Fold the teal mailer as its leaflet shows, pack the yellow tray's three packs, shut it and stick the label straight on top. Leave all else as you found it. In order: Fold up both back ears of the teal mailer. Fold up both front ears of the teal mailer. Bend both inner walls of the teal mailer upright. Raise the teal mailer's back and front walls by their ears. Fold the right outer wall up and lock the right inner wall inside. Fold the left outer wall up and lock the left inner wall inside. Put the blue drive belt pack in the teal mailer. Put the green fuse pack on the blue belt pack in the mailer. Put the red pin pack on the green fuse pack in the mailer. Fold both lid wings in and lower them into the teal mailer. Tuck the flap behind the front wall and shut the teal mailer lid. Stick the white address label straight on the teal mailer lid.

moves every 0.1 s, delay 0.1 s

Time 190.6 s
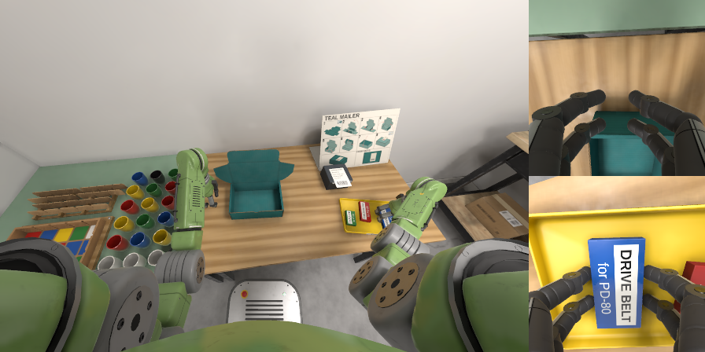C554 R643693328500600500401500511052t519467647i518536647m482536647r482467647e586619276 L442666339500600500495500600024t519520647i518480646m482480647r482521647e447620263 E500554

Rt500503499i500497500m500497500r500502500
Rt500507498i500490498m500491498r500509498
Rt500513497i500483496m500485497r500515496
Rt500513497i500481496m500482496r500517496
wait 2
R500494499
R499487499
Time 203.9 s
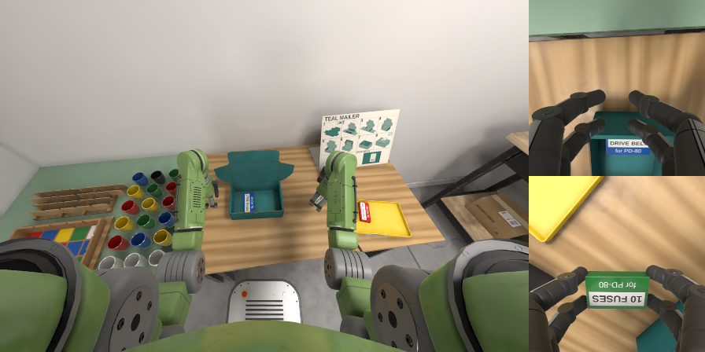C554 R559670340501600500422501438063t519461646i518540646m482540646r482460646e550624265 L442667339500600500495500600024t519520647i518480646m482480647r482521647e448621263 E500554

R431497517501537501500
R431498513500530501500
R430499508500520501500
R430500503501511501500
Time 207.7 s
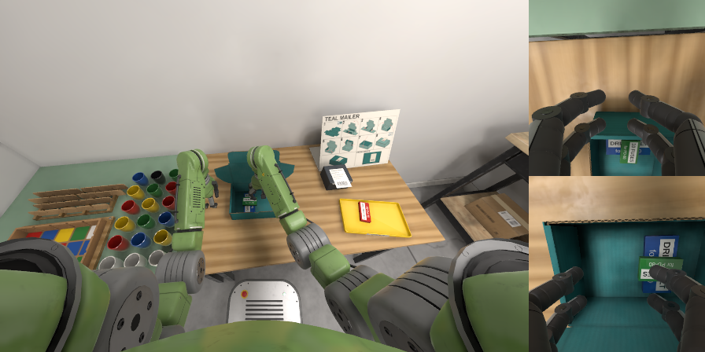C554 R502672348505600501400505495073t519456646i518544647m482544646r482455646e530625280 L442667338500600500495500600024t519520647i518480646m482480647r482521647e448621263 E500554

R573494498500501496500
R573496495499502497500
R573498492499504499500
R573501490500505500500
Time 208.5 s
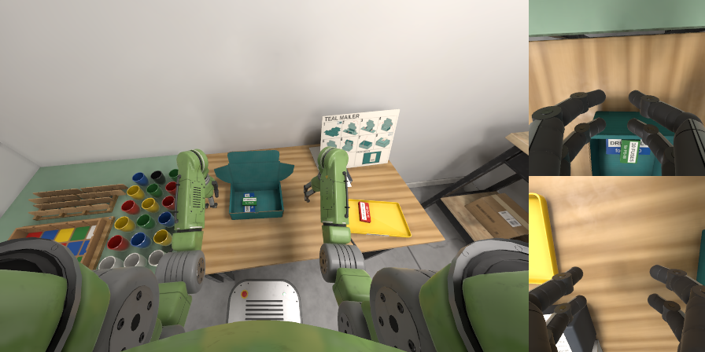C554 R562670343505600500400505505073t519455646i518544647m482544646r482455646e550627269 L442667339500600500495500600024t519520647i518480646m482480647r482521647e448621263 E500554

R573502489500506501500
R573502489500505501500
R572502488500505501500
R569502488500506501500
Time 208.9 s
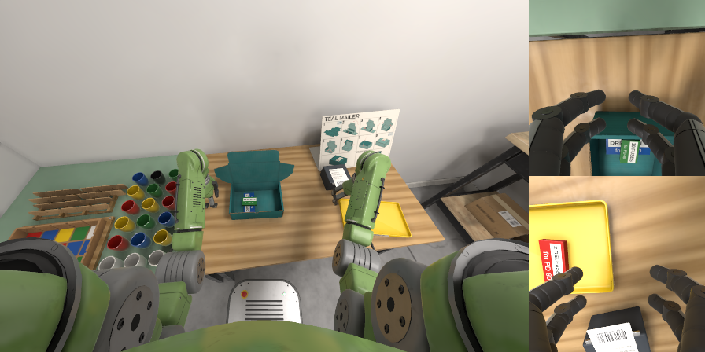C554 R592671338502600500401502513073t519455646i518544647m482544646r482455646e559627269 L442667339500600500495500600024t519520647i518480646m482480647r482521647e448621263 E500554

R564501489500506501500
R549500492500504500500
R532500494500502500500
R516500496
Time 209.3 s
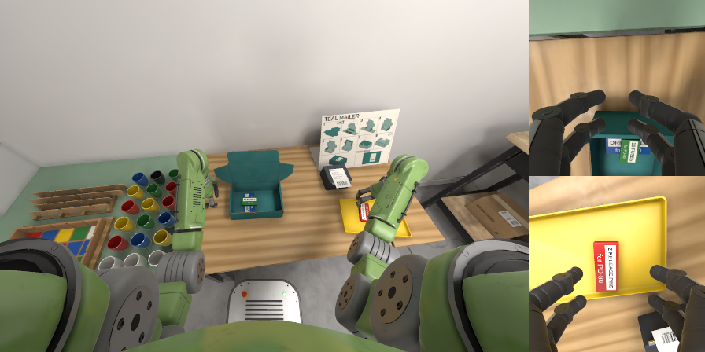C554 R615671335500600500402500520073t519455646i518544647m482544646r482455646e570624273 L442667339500600500495500600024t519520647i518480646m482480647r482521647e447621263 E500554

hold
hold
hold
hold
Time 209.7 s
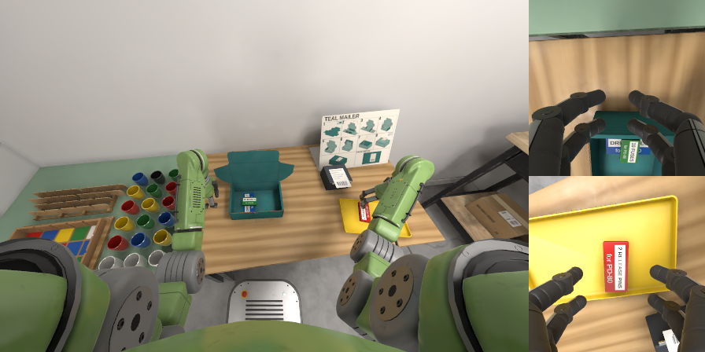C554 R618671334500600500402500520073t519455646i518544647m482544646r482455646e572623274 L442667338500600500495500600024t519520647i518480646m482480647r482521647e447621263 E500554

hold
R500509501t500505500i500495500m500495500r500505500
R501520502
R502532504t500505500i500495500m500495500r500505500
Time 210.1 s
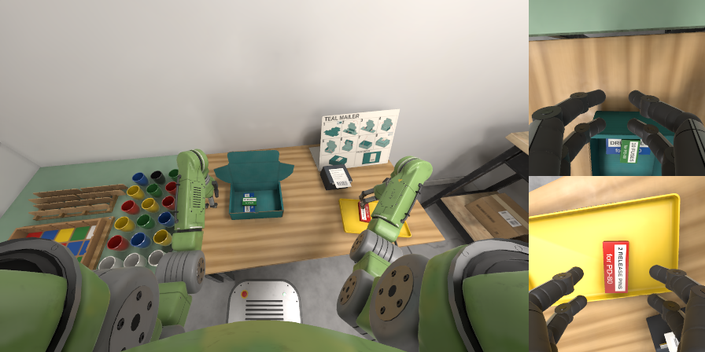C554 R619674335500600500402500520069t519457646i518543647m482543646r482457646e572624274 L442667339500600500495500600024t519520647i518480646m482480647r482521647e447621263 E500554

R502537505t500503500i500495500m500495500r500505500
R501535503t500501500i500499500m500499500r500502500
R500529501
R500520500
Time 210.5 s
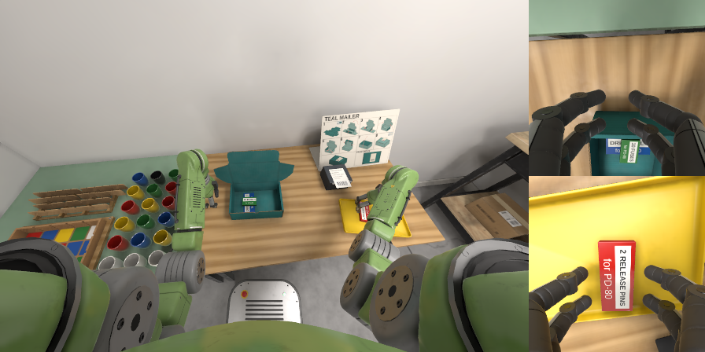C555 R619689336500600499402500520061t519461646i518538647m482538646r482462646e573627275 L442667338500600500495500600024t519520647i518480646m482480647r482521647e447621263 E500554

R499513499
R499506499
hold
hold
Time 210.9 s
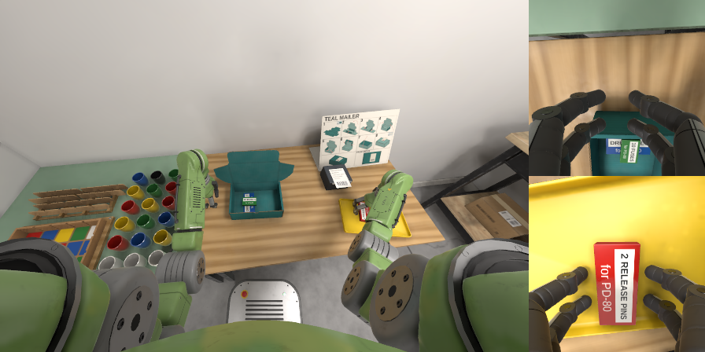C554 R620694337500600500402500520062t519461647i518539646m482539646r482461646e573628275 L442667339500600500495500600024t519520647i518480646m482480647r482521647e447621263 E500554

Rt500503500i500497500m500497500r500503500
Rt500505500i500495500m500495500r500505500
hold
Rt500505500i500495500m500495500r500505500
Rt500505500i500495500m500495500r500505500
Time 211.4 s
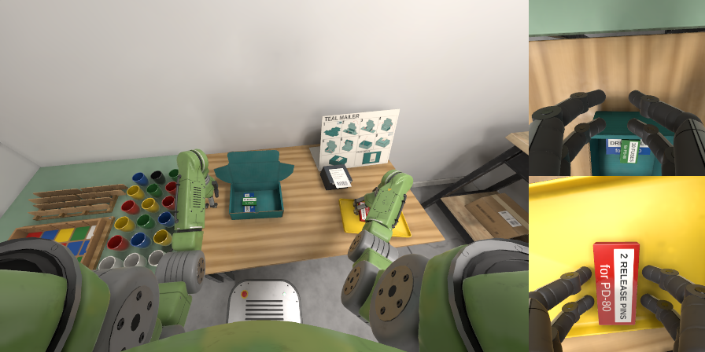C554 R620694337500600500402500520054t519465647i518536646m482535646r482465646e573628275 L442667339500600500495500600024t519520647i518480646m482480647r482521647e447621263 E500554

Rt500505500i500495500m500495500r500505500
Rt500505500i500495500m500495500r500505500
Rt500505500i500495500m500495500r500505500
Rt500505500i500495500m500495500r500505500
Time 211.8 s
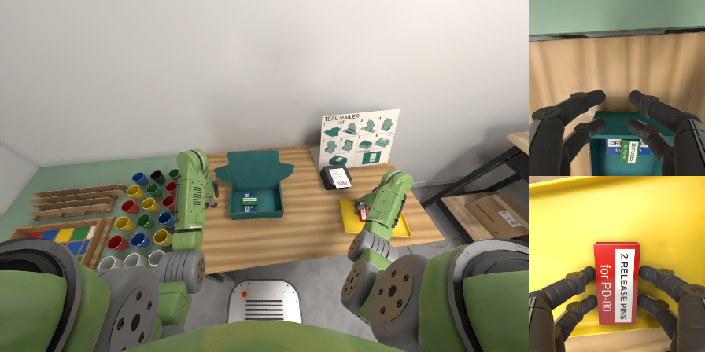C554 R620694337500600500402500520044t519471647i518531646m482530646r482470646e573628275 L442667339500600500495500600024t519520647i518480646m482480647r482521647e447621263 E500554

Rt499500500i500500501m500500501r500501500
Rt500504499i500493499m500494499r500506499
Rt500509498i500487497m500487497r500512497
Rt500513496i500482495m500482495r500517495
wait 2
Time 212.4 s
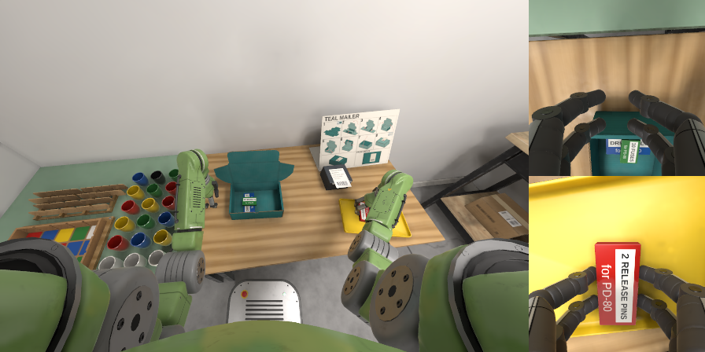C554 R619694337500600500402500520039t518474646i518529646m482528646r482473646e573628275 L442667339500600500495500600024t519520647i518480646m482480647r482521647e447621263 E500554

R500495499
R499488499t500510497
R496476500
R489468500
R476462502500499500500
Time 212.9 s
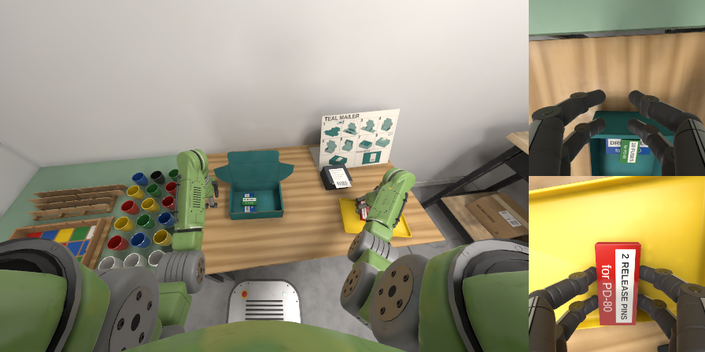C555 R619689337500600500402500520039t518474646i518529646m482528646r482473646e572628274 L442667338500600500495500600024t519520647i518480646m482480647r482521647e447621263 E500554

R462461504500497500500
R449467506500496500500
R440476508500495500500
R435486508499495501500
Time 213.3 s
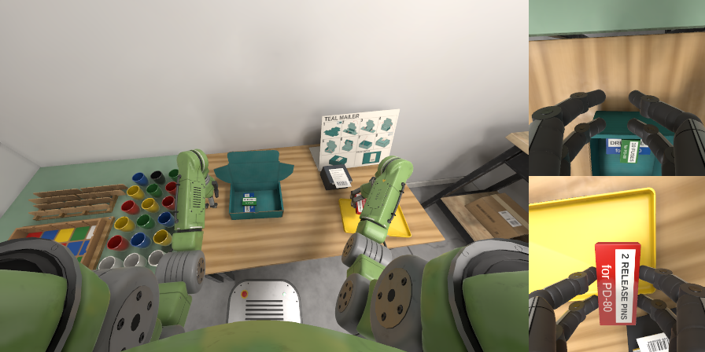C554 R605675338501600501401501517039t518474646i518529646m482528646r482473646e566627273 L442667338500600500495500600024t519520647i518480646m482480647r482521647e447621263 E500554

R432493508499494501500
R430496508500494501500
R430497509500494501500
R430497508500494501500
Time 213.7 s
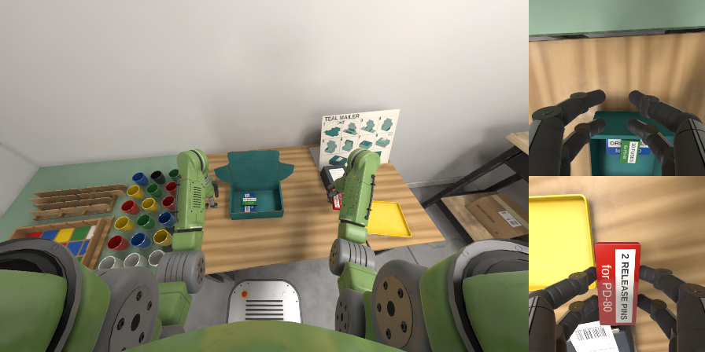C554 R577671342501600500400501509039t518474646i518529646m482528646r482473646e556628270 L442667338500600500495500600024t519520647i518480646m482480647r482521647e447621263 E500554

R430497508500494501500
R431497508500494501500
R431497508500494501500
R430497507500495501500
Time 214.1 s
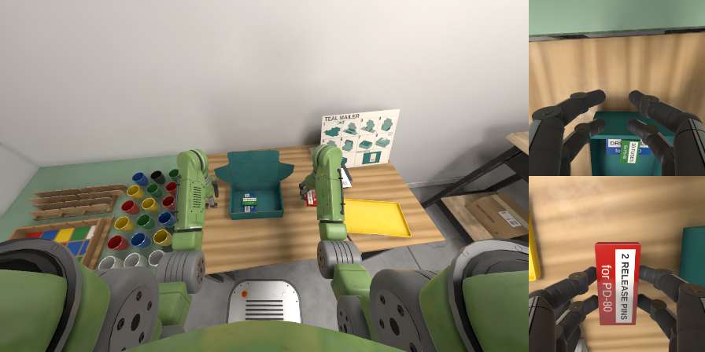C554 R548670346501600500400501500039t518474646i518529646m482528646r482473646e548628272 L442667339500600500495500600024t519520647i518480646m482480647r482521647e448621263 E500554

R430498505500497501500
R430500502500498501500
R431501500
R431501499
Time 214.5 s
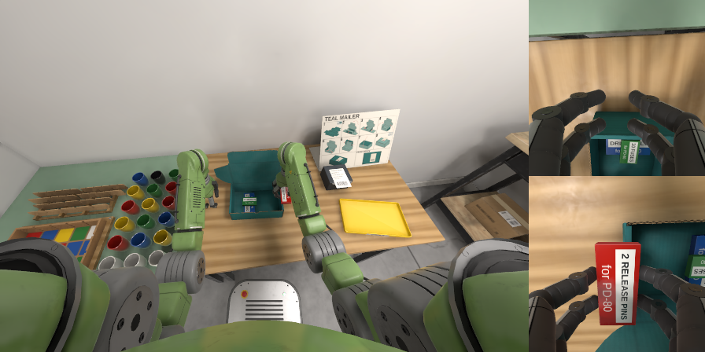C555 R519669349501600500400501495039t518474646i518529646m482528646r482473646e538627277 L442667338500600500495500600024t519520647i518480646m482480647r482521647e448621263 E500554

R431501499
R437505498
R446511498
R463520499
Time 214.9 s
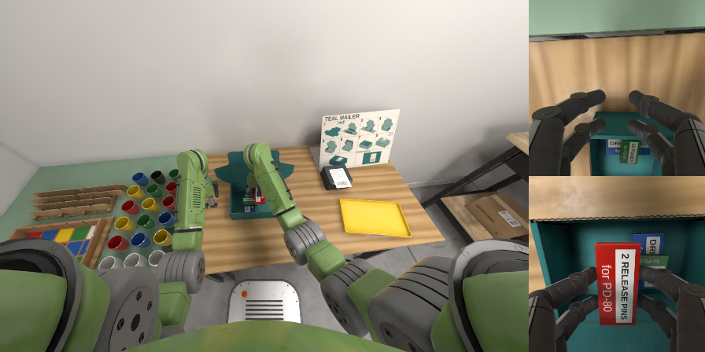C555 R491671349502600499400501495039t518474646i518529646m482528646r482473646e526624282 L442667338500600500495500600024t519520647i518480646m482480647r482521647e448621263 E500554

R480527499
R493529499
R499526499
R501517499
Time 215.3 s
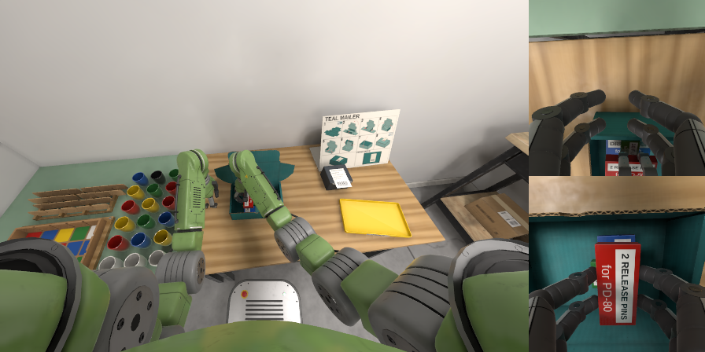C555 R480681348501600499400501495039t518474646i518529646m482528646r482473646e521625284 L442667338500600500495500600024t519520647i518480646m482480647r482521647e448621263 E500554

R501510499
R501504499
R501501499
hold
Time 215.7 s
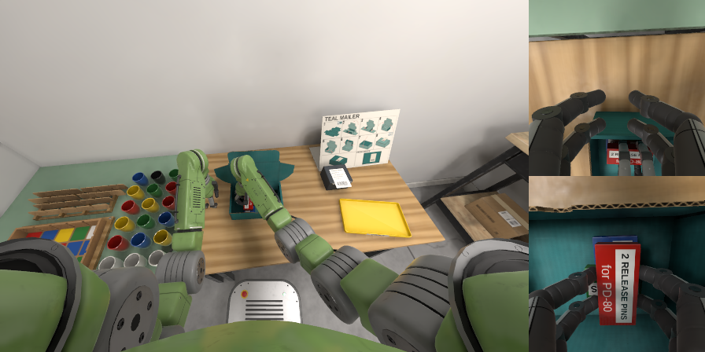C555 R480687349501600500400501495039t518474646i518529646m482528646r482473646e521626284 L442667338500600500495500600024t519520647i518480646m482480647r482521647e448621263 E500554

hold
Rt500505498i500491498m500491498r500508498
Rt500501500i500499500m500499500r500501500
Rt500499500i500501500m500501500r500499500
Rt500499500i500502500m500502500r500499500
Rt500498500i500502500m500502500r500498500
Rt500498500i500503500m500503500r500498500
Rt500494500i500506500m500506500r500494500
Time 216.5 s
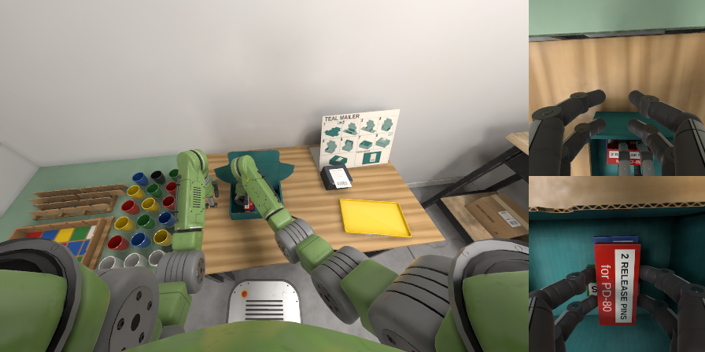C554 R480687349500600500400500495044t518471647i518531646m482530646r482470646e522626284 L442667338500600500495500600024t519520647i518480646m482480647r482521647e448621263 E500554

Ri500507500m500507500r500494500
Ri500507500m500507500r500493500
Ri500501500m500501500
Ri500498500
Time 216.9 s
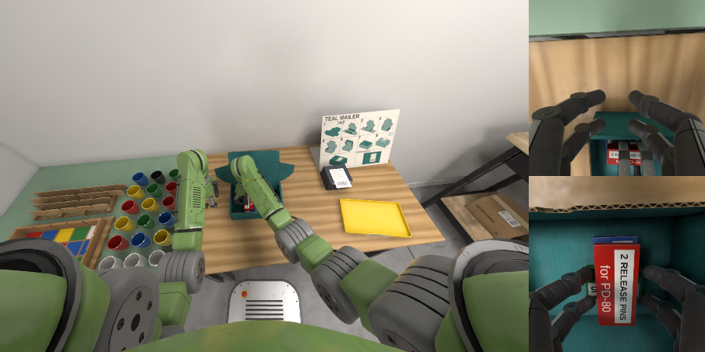C554 R480687349501600500400501495056t518465646i518538646m482537646r482465646e522626283 L442667338500600500495500600024t519520647i518480646m482480647r482521647e448621263 E500554

Rr500496500
Rr500497501
Rr500498501
hold
Rr500500501
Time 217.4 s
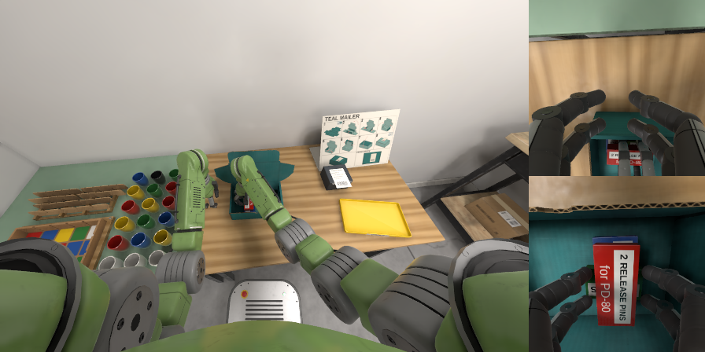C554 R480687349501600500400501495054t518465646i518536646m482536646r482462646e521626284 L442667338500600500495500600024t519520647i518480646m482480647r482521647e448621263 E500554

hold
Rr500501500
R501494499r500502500
R501485499
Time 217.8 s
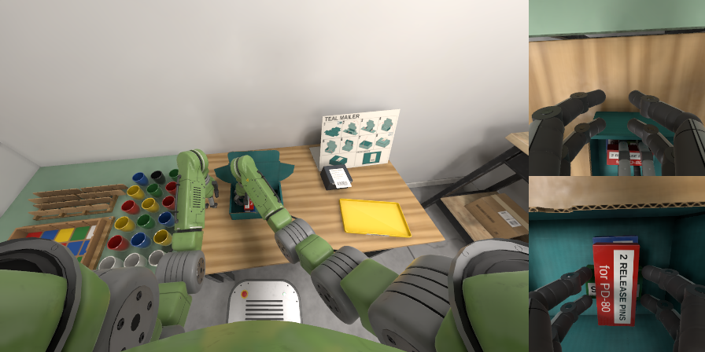C554 R480686349501600500400501495054t518465646i518535646m482536646r482463647e521626284 L442667338500600500495500600024t519520647i518480646m482480647r482521647e448621263 E500554

R506475500r500502500
R515468500501500499500
R530471499500500498500
R545480499500500497500
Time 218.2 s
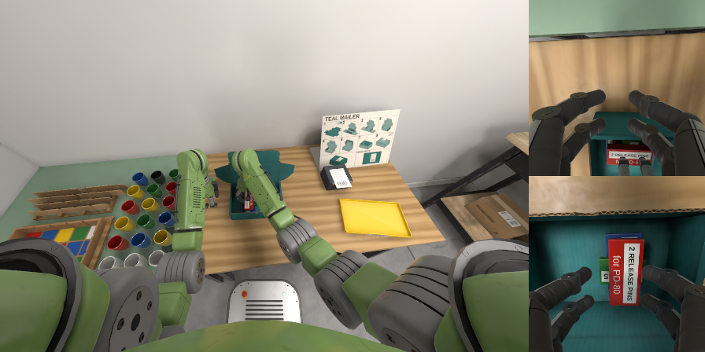C555 R485676349501600501400501495054t518465646i518535646m482536646r482464647e523625283 L442667338500600500495500600024t519520647i518480646m482480647r482521647e448621263 E500554

R555488499500500496500
R560491499500500495500
R559492499500500495500
R556493500500500496500
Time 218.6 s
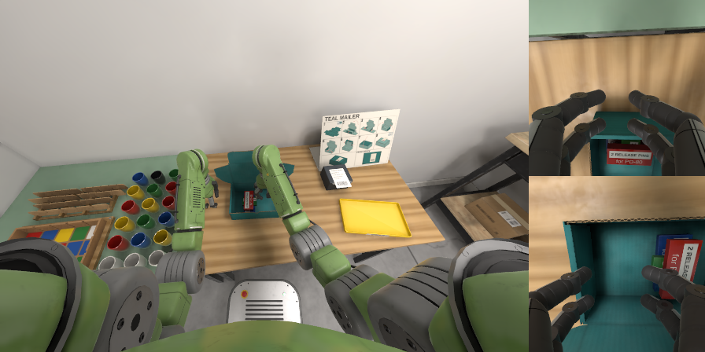C554 R507671349506600501400506495054t518465646i518535646m482536646r482464647e531627279 L442667338500600500495500600024t519520647i518480646m482480647r482521647e448621263 E500554

R545495499499500496500
R531496499e509494497 Le500501501
R516498499500500498500
hold
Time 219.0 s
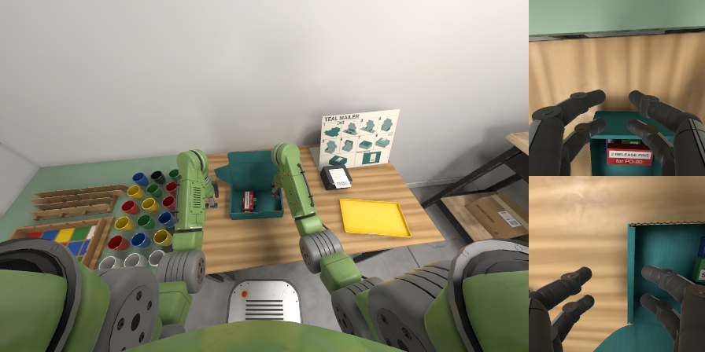C554 R524670349510600500401510495054t518465646i518535646m482535646r482464647e538627276 L442668339500600500495500600024t519520647i518480646m482480647r482521647e448622263 E500554

hold
hold
B497500502
B487501509
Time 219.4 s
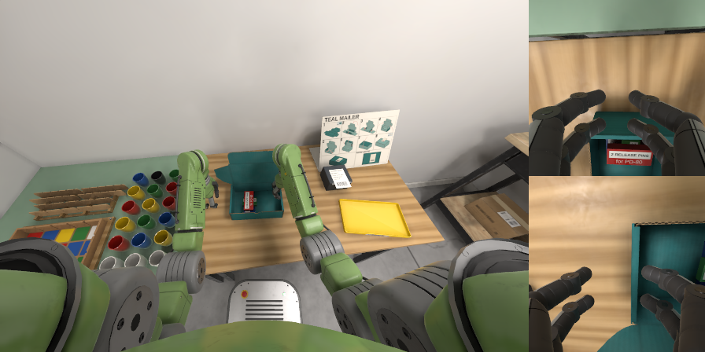C555 R524670348511599501401511495054t518465646i518535646m482535646r482464647e538627276 L442668338500600500495500600024t519520647i518480646m482480647r482521647e448622263 E500554

R501499498 B475503518
B470504522
B476503518
hold
